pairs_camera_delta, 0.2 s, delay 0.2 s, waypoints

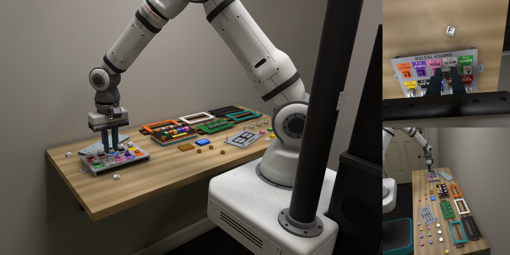R -252 64 964, -3 93 38, -81 20 -55, 17. Camera 498, 3 -93 -37

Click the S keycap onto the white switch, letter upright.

position x=-15 y=+11 z=+9 rotation rx=+0.3 ry=-1.5 rz=-0.1 grip=-17
